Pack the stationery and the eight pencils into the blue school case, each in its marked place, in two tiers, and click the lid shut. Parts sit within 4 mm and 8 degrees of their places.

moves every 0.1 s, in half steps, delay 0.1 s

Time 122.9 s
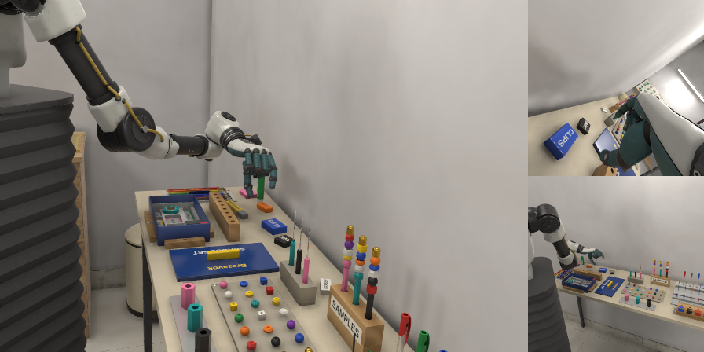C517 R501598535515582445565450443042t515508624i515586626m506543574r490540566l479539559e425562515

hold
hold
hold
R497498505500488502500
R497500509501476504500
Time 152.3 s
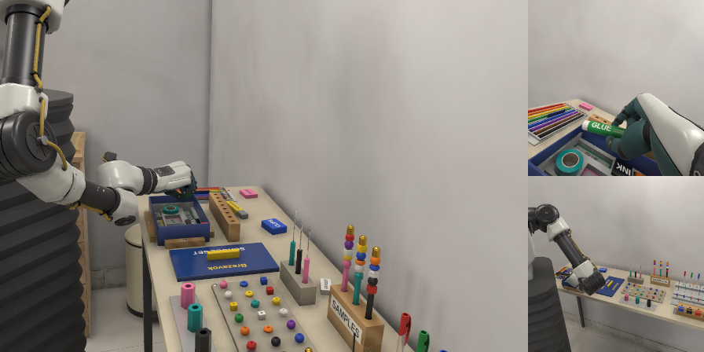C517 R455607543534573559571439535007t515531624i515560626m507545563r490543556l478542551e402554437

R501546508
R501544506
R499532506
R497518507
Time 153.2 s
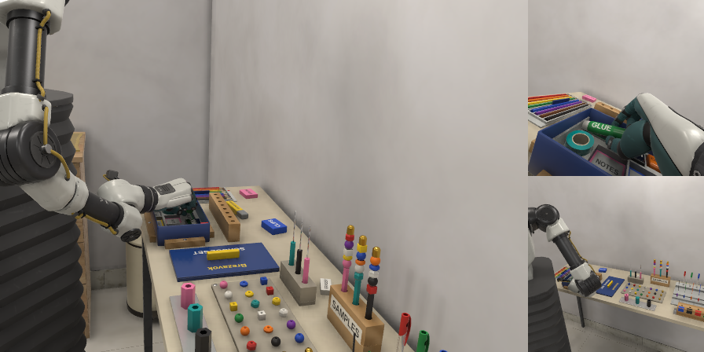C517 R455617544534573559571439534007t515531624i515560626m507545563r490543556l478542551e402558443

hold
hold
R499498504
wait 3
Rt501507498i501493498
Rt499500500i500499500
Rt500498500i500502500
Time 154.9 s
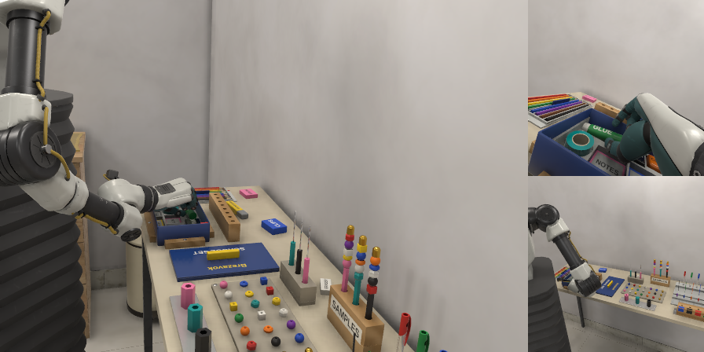C517 R455617544534573560571439534013t515527624i515565626m507545563r490543556l478542551e402558443

R504476497500504498500t499496501
R510468490501506494500t500498501
R520474478502510489500t500503500
R527488471504512487500i500501500m500500502r500499502l500499501
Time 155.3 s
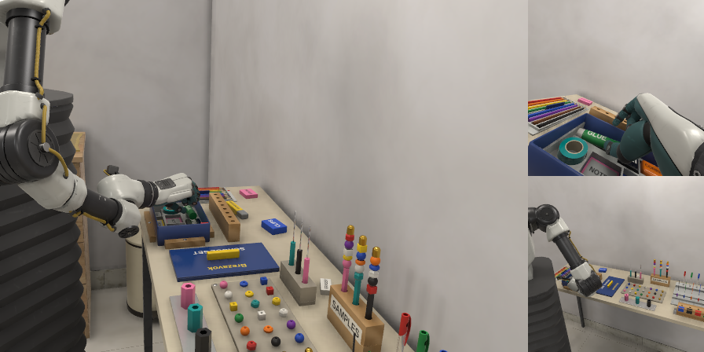C517 R457612543538572559571437532018t515523625i515567626m507545563r490543556l478542551e401557441

R529502470502514487500m500498507r500498506l501498505
R521510480502510489500m500499505r500498504l500499504
R508514497i500499500l500499503
R499512508m500500502r500500502l500500502
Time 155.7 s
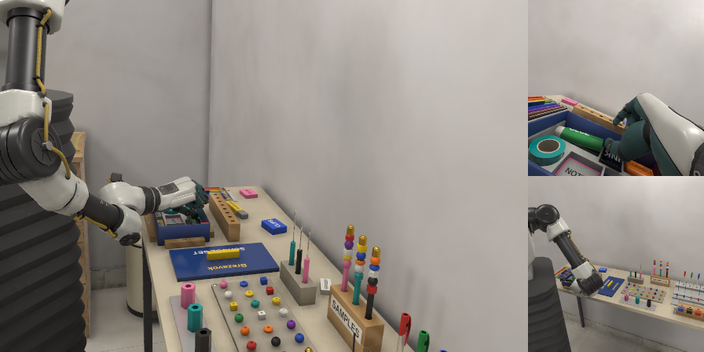C517 R462613537548567557568431525014t515527624i515568626m507543568r490541560l478540555e403556441

R496504511
R497500507r500500502l501500502
R498498502m500500502r500500502
R502488498r500500502l501500502
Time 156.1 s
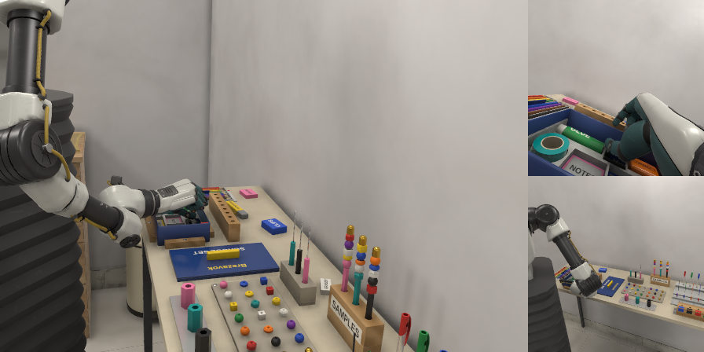C517 R462614538548567557568431525014t514527624i515567626m507543569r490541562l478540557e402557442

R502470498m499500502r500500502
R500456498m499500502r500500502
R498454500m500500502l500500501
R498462502m500500502r500499501l500499501
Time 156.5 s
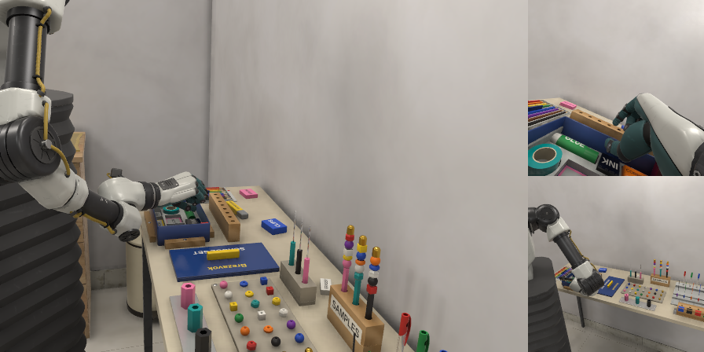C517 R462608537548567557568431525014t515527624i515567626m506543572r490541565l479540558e403555440

Rr500499501
Rm500501502
R500498502
hold
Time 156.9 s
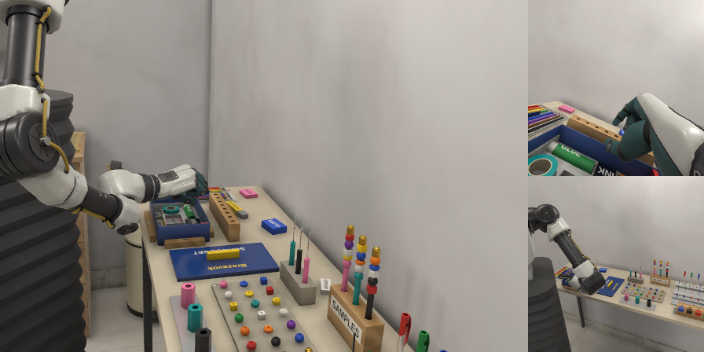C517 R462605538548567557568431525014t515527624i515567626m506543574r490540566l478539559e403554438

R501496504498500500500t500495500i500505500
R502494510492496501500t500483500i500517500
R505490515485492505500t500481500i500519500
R512486524475488508500
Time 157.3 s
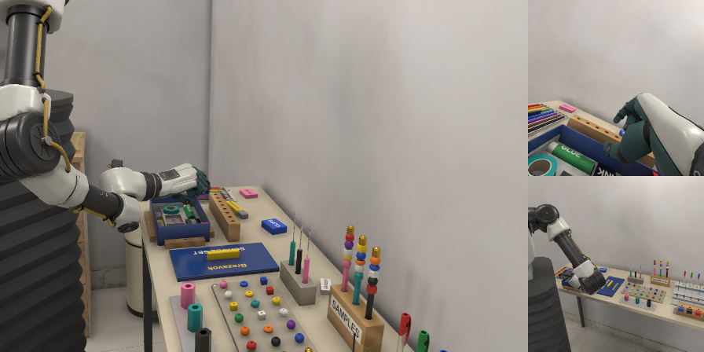C517 R463604539545571555568433530034t515513625i515581626m506544574r490540566l478539559e405553437

R515482530469484510500
R514482532471482507500
R511486527474482503500
R510490523476484502500
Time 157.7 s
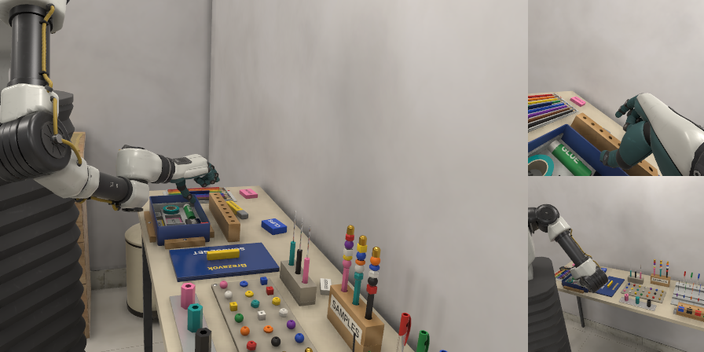C517 R465602544535582544567445550043t515507624i515587626m506544574r490540566l478539559e408554439

R510490523476484500500
R510490525478482500500
R512490524475480498500
R513492526475478496500
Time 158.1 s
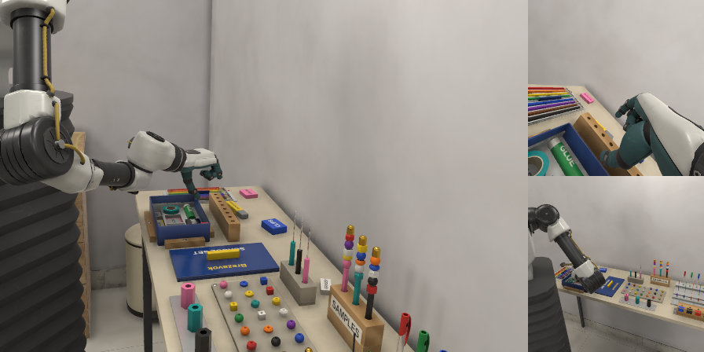C517 R468601548530589535559454566044t515507624i515587626m506544574r490540566l478539559e408557443

R513494526475476494500
R518496531470468493500
R525496538466458490500
R536502542465448488500
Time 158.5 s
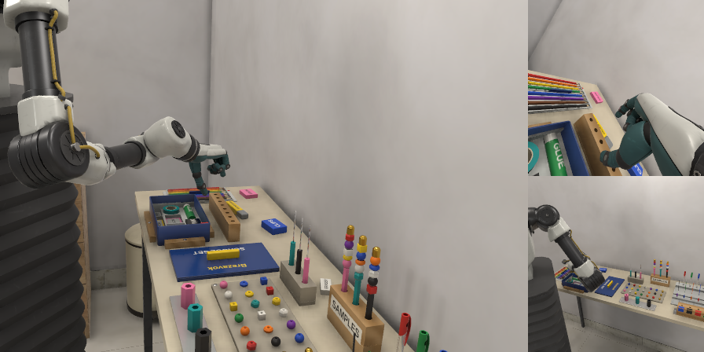C517 R471600552528593525544465582044t515507624i515587626m506544574r490540566l478539559e411559447

R546508543467440488500
R560512542472436489500
R572514540474436490500
R577514535476438490500
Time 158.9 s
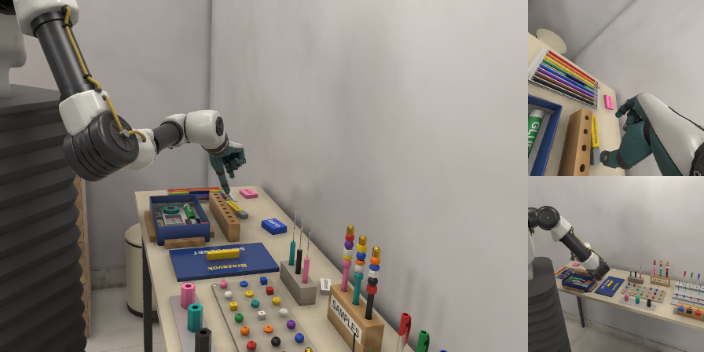C517 R484603561528595515498485599044t515507624i515587626m506544574r490540566l478539559e435555460

R581514530480440491500
R576512527484446493500
R561508522489460494500
R539504515491474495500
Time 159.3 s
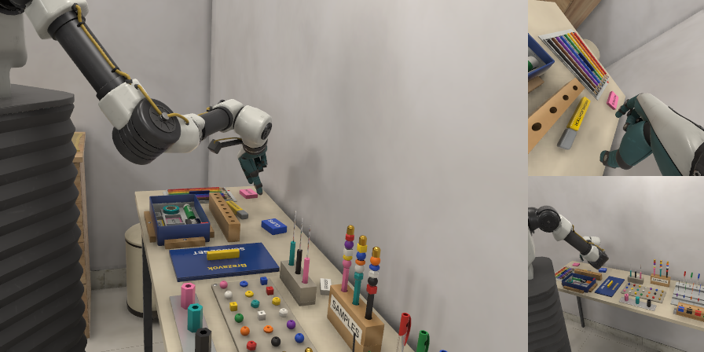C517 R498606566528595514465497593044t515507624i515587626m506544574r490540566l478539559e445553474

R515500505495488497500
hold
hold
hold
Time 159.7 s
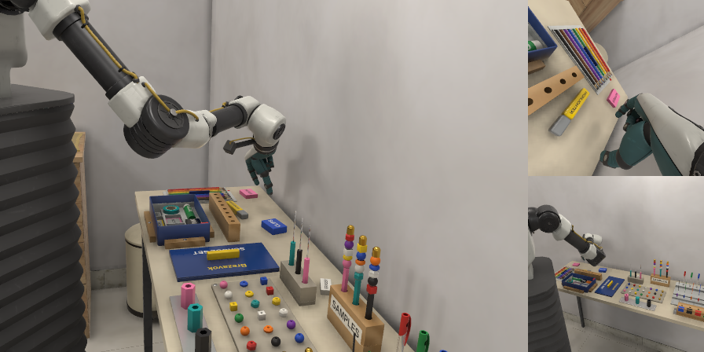C517 R502607567528595514457500590044t515507624i515587626m506544574r490540566l478539559e448552482

hold
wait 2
R496496499
hold
hold
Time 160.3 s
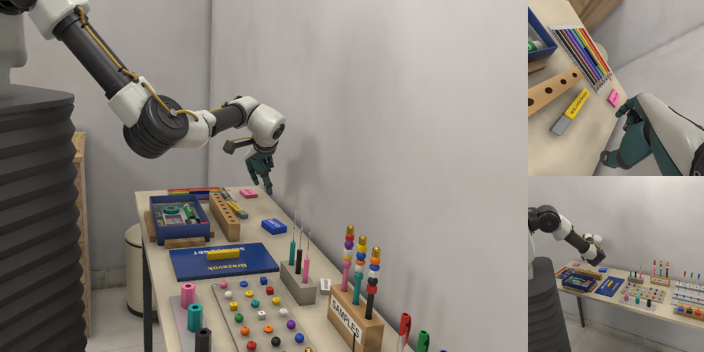C517 R501607567528595514457500590044t515507624i515587626m506544574r490540566l478539559e448552481

hold
B502502500
B509509500
B520519499
B531529499
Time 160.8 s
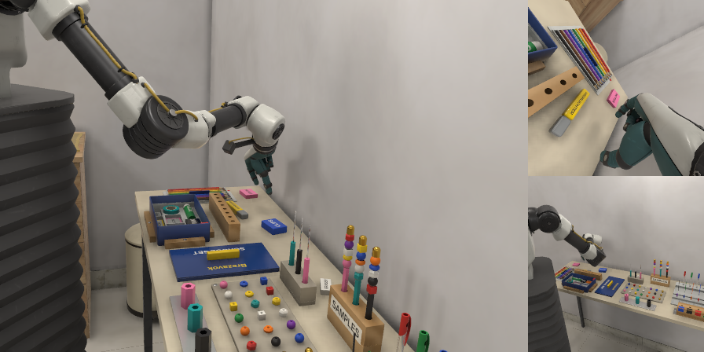C517 R501607569528595514457499590044t515507624i515587626m506544574r490540566l478539559e446552486

B539536499
B541538499
R500498502 B539536499
B532529499
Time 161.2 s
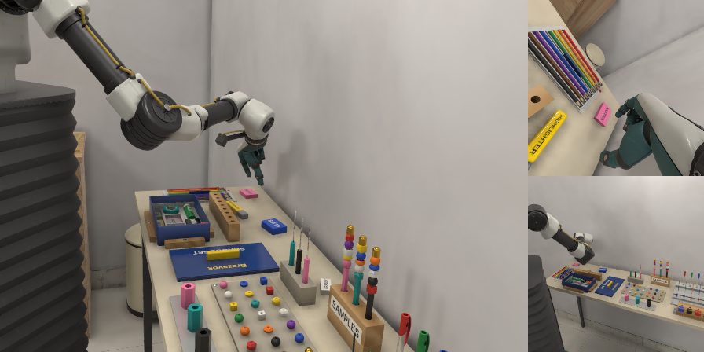C517 R494607591529595513458500591044t515507624i515587626m506544574r490540566l478539559e439552507

B521520499
hold
hold
hold
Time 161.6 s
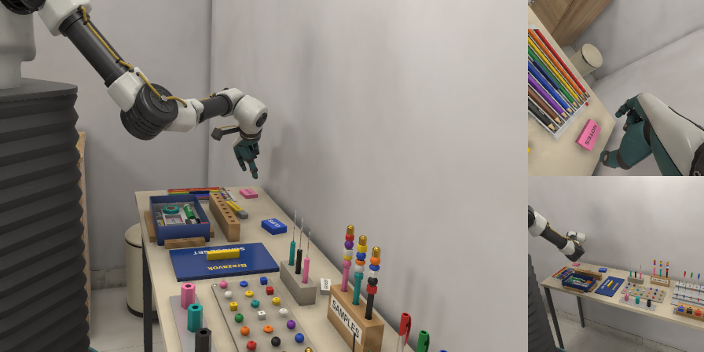C517 R492607600529595513458500591044t515507624i515587626m506544574r490540566l478539559e438551512

hold
hold
hold
hold
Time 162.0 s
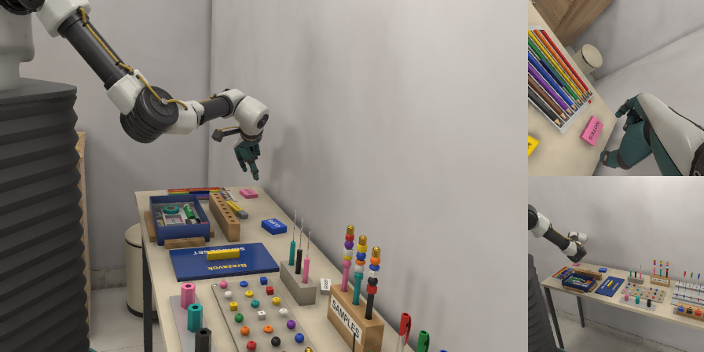C517 R492607598528595514458499591044t515507624i515587626m506544574r490540566l478539559e437552513

hold
hold
hold
R498498498
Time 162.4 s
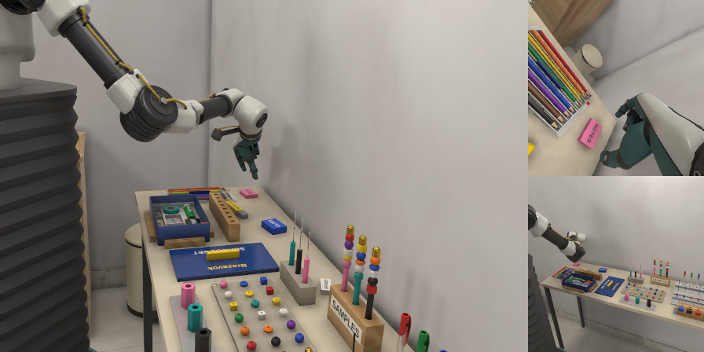C517 R492607599528595513458500591044t515507624i515587626m506544574r490540566l478539559e437552513

R496510501
R496524503
R498530502
R498526500
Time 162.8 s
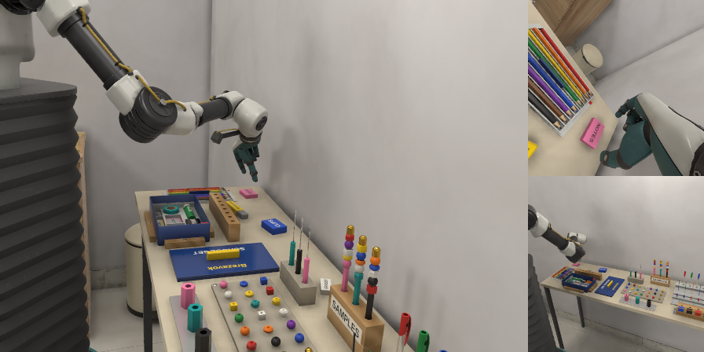C517 R492610599528595513458500591044t515507624i515587626m506544574r490540566l478539559e436553515

R498516498
hold
hold
hold
